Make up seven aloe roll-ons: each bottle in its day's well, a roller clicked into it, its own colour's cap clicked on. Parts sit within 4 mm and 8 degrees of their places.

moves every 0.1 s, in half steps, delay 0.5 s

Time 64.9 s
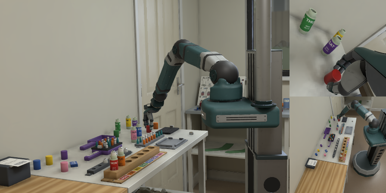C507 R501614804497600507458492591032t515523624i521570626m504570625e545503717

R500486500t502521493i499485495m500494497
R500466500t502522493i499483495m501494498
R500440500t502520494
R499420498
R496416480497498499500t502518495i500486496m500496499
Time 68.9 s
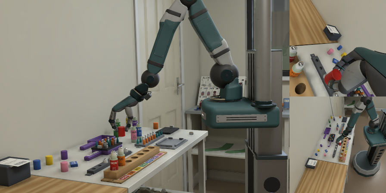C507 R472581637494600500400494498023t515527624i521566626m504564625e544452643

R490520450498490501500t501509498i499492498m500498499
R496520474t501506499i499493499m500499500
R500512489500498500500t501505499i500495499
Rt501504499m500500501
Rt501503499i500496498
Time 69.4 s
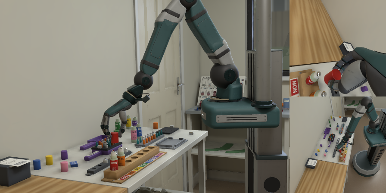C507 R467581613494600499403494477023t515527624i522566626m504564625e541454634

Ri499496499
R500502500t501506499i499495499m500499499
R499512498t502517496i499488497m500496498
R499524498t503529490i499480493m500492496
R499536498t504536485i499475490m500490495
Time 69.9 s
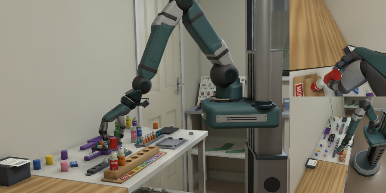C507 R466584606494600498404494472024t515526624i522565626m504565625e537457631

R499542498
R500536500i499474489m501490496
R500526500500500500500
R500520500t504528490i497478492m501493498
R500520500t505524492i495481493m500495499
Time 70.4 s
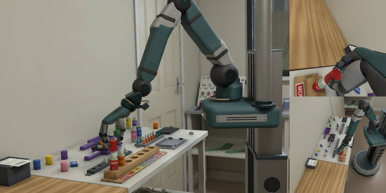C507 R466588606494600498404494472021t515528624i521565626m504563624e535458630

R500522500t507526491i496480492m500494498
R500528500t508529489i498477491m501492497
R500528500t506532487i498476490m501491496
R501524502501500497500t506534486i498475490m501490496
R501510502m501491497
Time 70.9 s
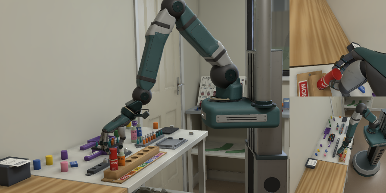C507 R466595606494600498404493472020t512529624i523565626m504563624e528463628

R502498499
R500492500
R500486500
R500484500t505528489i501479492m501493497
R500488500t504525492i501481494m501495498
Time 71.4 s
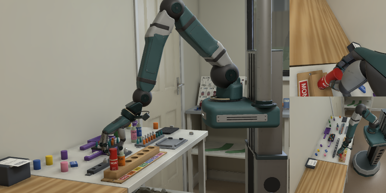C507 R466596606494600498404493472020t511528624i519565625m503562623e527464628

hold
hold
hold
hold
R500506500t503519494i500485495m500496498
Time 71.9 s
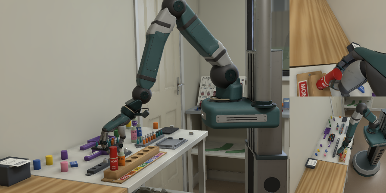C507 R466594606494600498404494472020t513528624i520565625m504562624e529462628

R500510500t501507499i500495499m500499500
R500510500t500499500i499501500m500501500
R500506500t500497500i499503500m500503500
Rt500496500i499505500m500505500
Rt501493499i500508499m500510500
Rt502495500i500506499m500508501
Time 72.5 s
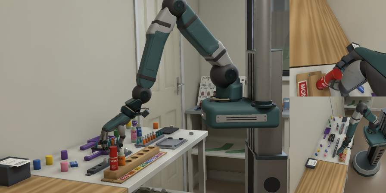C507 R466594606494600498404494472020t513528624i521565626m504562624e529462628

Rt502498500i500503500
R500498500
R500484500i500499500
R502468504
R505452517500504500500
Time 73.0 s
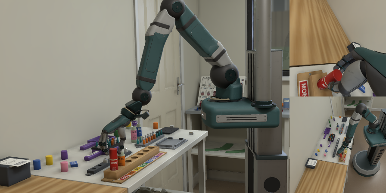C507 R466595606494600498404494472032t513522624i521571626m504568624e528463628

R508448536500508500500
R512462566500514500500
R517484595500522500500
R521500610500526500500
R522504616502528499500
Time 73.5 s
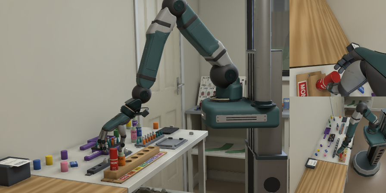C507 R466593606494600498404494472038t515520624i521573626m504573625e530461629

R522506618502530499500
R523506620502530499500
R523508620502532499500
R524508622502532499500
R524508622502532499500
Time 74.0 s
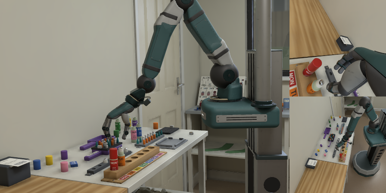C507 R469585621494600498401494484037t515520624i521573625m504573625e539455637

R524508622502532499500
R524508622502534499500
R524506622502532499500
R525506624503532501500
R525506624503532501500
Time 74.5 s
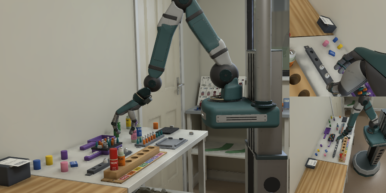C507 R475586652494600500401494513037t515520624i521573625m504573625e540454648

R525508624502530499500
R526506621502530499500
R527506623502528499500
R528508620502528499500
R526508621503526501500
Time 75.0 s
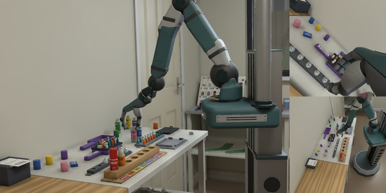C507 R480588679495600502408495538037t515520624i521573625m504573625e541455659

R526508621503526501500
R528506620502524499500
R528506620502522499500
R528506620502522499500
R528508620500520500500
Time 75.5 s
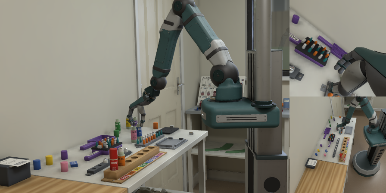C507 R487589711495600503422494562037t515520624i521573625m504573625e543458672

R527508619502520499500
R526508617503518501500
R526508617503516501500
R526508617502516499500
R526508617500514500500
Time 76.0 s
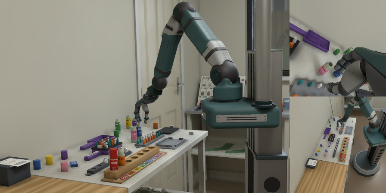C507 R493591741496600505436494577037t515520624i521573625m504573625e544464685

R525510615500514500500
R525510615503512501500
R525510615503512501500
R525510615502512499500
R525510613500512500500
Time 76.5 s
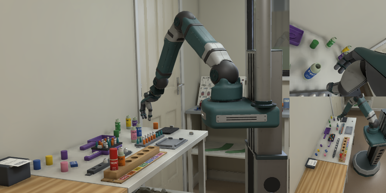C507 R499593770497600505449494586037t515520624i521573625m504573625e547473698

R524512611503510501500
R523514605503510501500
R518524588
R514532566502504499500
R506532536
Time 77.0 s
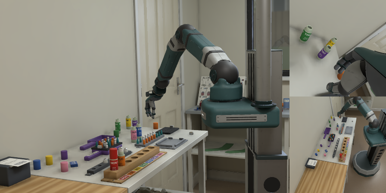C507 R505596800498600505459494591037t515520624i521573625m504573625e549488711

R503526514503502501500
R502514504
hold
R500500500500500500500
hold
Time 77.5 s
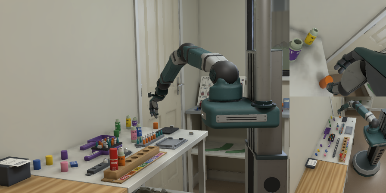C507 R511601824498600506466494594037t515520624i521573625m504573625e551510721

R500500500
R504510498
R507520497
R507532497
R502538499
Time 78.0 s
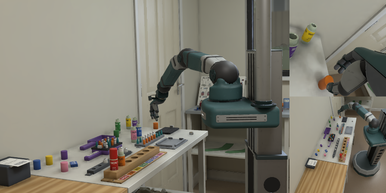C507 R511604826498600506467493594037t515520624i521573625m504573625e551514722

R500534500
R500522500
R501510497
hold
R500500500
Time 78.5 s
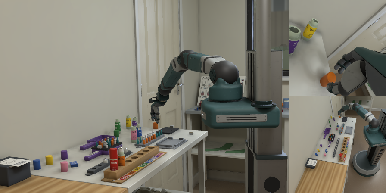C507 R512609825498600506467493594037t515520624i521573625m504573625e552516723

hold
Rt500505500i500495500m500495500
R499500503
R499504503i500495500m500495500
Rt500504500i501496500m500497500
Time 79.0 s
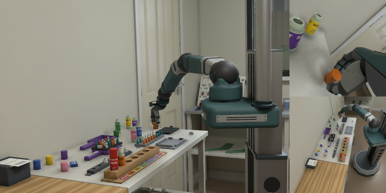C507 R512613825498600506467493594037t515520624i521573625m504573625e551520723

Rm500499500
Rt501511497i500493498m501497499
Rt502519494i499487496m501494498
R500498500t503521493i499485495m500494497
R500484500t503521494i499484495m500493498
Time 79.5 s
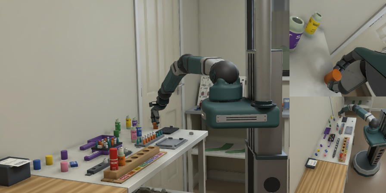C507 R512614826498600506467493594027t515525624i521568625m504568625e551521723

R500466500i499483495
R500440500
R500422496t502518494i499487496m500496498
R496420480t502513496i499490497m500498499
R491432456500498500500t502509498i499493498m500499500
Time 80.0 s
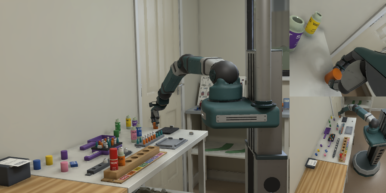C507 R512614826498600506467493594022t515529623i521567625m504565624e551521723

R483456427500494500500t502507498i500494498m500499500
R478474403500492500500t501506499
R475488391498490501500i500494499m500499500
R475490387497490499500t501510498i499491498m500498499
R474494388497488499500t502514496i499490497m500497499
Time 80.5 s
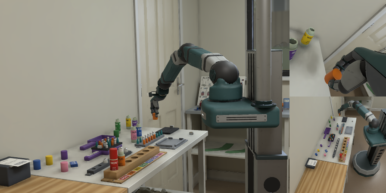C507 R511598823498600507467493594022t515528624i521566625m504564624e552508721

R473494386497488499500t501512497
R473494386498488501500i500491498
R473492386500486500500
R474494388500486500500t501511498
R474494388497486499500t501510498i499492498
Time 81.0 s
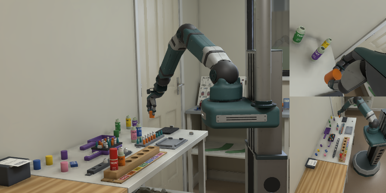C507 R507592801497600507461492592023t515527624i521566625m504565625e550486710

R473494386497484499500t501508498i499493498m501499500
R473492386498484501500t501506499i500495499
R473492386500482500500t501505499i500496499
R473492386500482500500t501504499m499500500
R473494386497480499500t501503499i500497499
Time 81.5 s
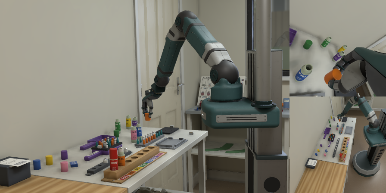C507 R500590769496600507449492586022t515527624i521566625m504564625e548472697

R474494388497480499500
R473494386500478500500t501504499i500496499m501500500
R475492385500476500500t501508499i499494499m501498500
R475492385498476501500t501512497i499491498m501497499
R474492383498476501500t502514496i499490497m500496498
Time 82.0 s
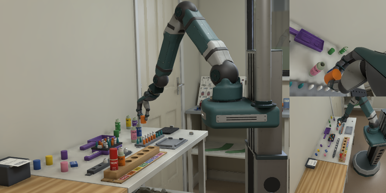C507 R494588740495600506437492577024t515527624i521566625m504565625e546463684

R474494383498474501500t501511498i500492498m500497499
R474494383497472499500t501508498i500494498m500499499
R474492383499470498500t501507499m500499500
R474492383500470500500t501505499i500496499
R475492381498470501500m500499500
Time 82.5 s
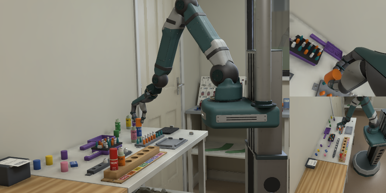C507 R488586712494600505423492563023t515527624i521566626m504564625e545457672

R475494381498470501500t501505499
R475494381498468501500t501504499i499496499m500500499
R475494381500468500500t501503499i499497499m500501500
R475492381500468500500
R477492380498468501500t501507499i500495499m500499500
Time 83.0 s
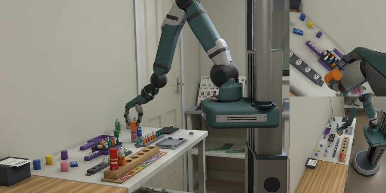C507 R483584683494600503409493541023t515527624i521566625m504564625e545453660

R477492380498468501500t501512497i500491498m500496499
R477492380500468500500t501519495i500487497m500494498
R478494384499470498500
R481496389497472499500t501515496i499489497m500497499
R484504407498478501500t502511497i499491497m500498499
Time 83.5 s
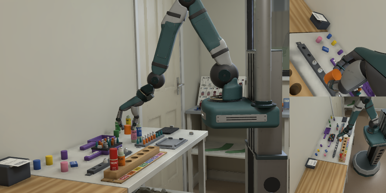C507 R477583654493600501401493514024t515526624i521566625m504565625e545452649

R488512429498484501500t502508498i499493498
R493520455498490501500t501506499i500495499m500499500
R495520478t501505499i500496499m501500500
R499514492
Rt500504499i499496499
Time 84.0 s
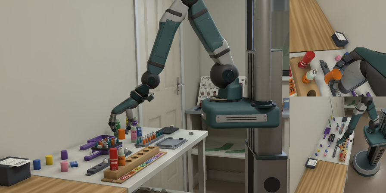C507 R473581629494600500401494490022t515528624i521566626m504564625e544452640

hold
Rt501505499m499500500
R500502500t501510498i500493498m499498499
R504510500t502521494i500486496m500494498
R508520499501498497500t504532487i499478492m501490496
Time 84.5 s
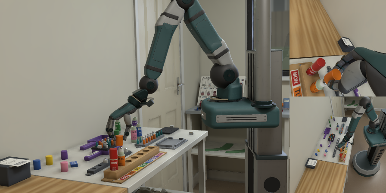C507 R471585619493600498402493482024t515527624i521566626m505564625e539455636

R506532500t504535485i499476490m501490496
R502540499501498497500i499475490m500490496
R500536500501500497500
R500526500
R500520500t505531487i499477491
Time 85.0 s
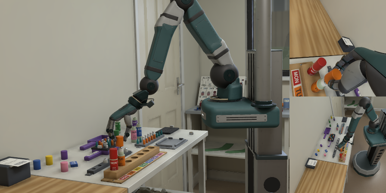C507 R472587619493600498402493482021t515528624i521566625m504564624e538455635

R500518500t504524492i499481494m501493498
R500522500t504525491i499480493
R500528500t505529489i498478492m501492497
R500526500t504532486i498477491m501490496
Rt505533486i498476491
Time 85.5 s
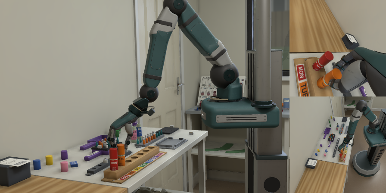C507 R472595619495600499402495481020t514529624i521566625m504563624e531460634

R502508499
R502498499
R502490499
R502484499
R500484500t504528490i499480493m500493497
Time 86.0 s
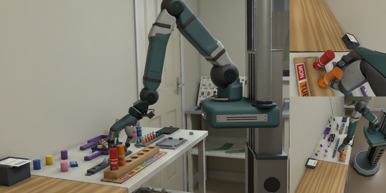C507 R472597619494600499402494481019t514529624i521566625m504562624e528462633

R500490500t503524492i499482494m500494498
hold
hold
hold
R500506500t502513497i499491498m500497499
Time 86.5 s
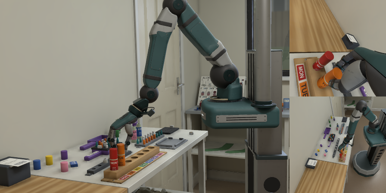C507 R472595619495600499402495481020t514529624i521566625m504562624e530460634

R500512500t500500499i500499500m500499500
R500510500t500498500i500502500m500502500
R500506500t500496500i500504500m500504500
Rt500493500i500508500m500509500
Rt501494500m500509500
Ri500502499
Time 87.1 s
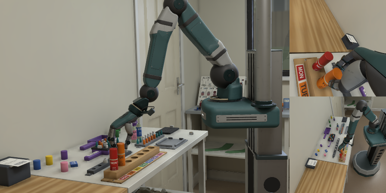C507 R472595619495600499402495481021t514528624i521566626m503562624e531460634

Rt501499500
R500498500i500499500m501500501
R500486500
R501470502
R500450515500504500500
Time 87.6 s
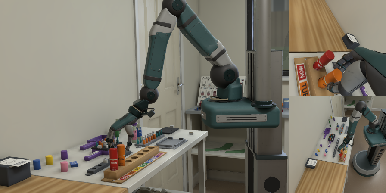C507 R472596619495600499402495481037t514521624i521574626m503572625e530461634

R498440533500508500500
R496450564500516500500
R494468591500524500500
R491480605500528500500
R491486605500528500500
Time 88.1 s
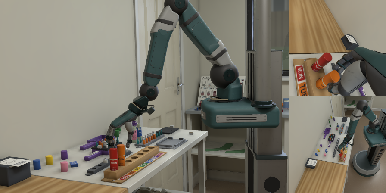C507 R472592619495600499402495481038t515520624i521573626m504573625e532459634

R496494595500524500500
R496500580500520500500
R497504555502512499500
R497508536502508499500
hold
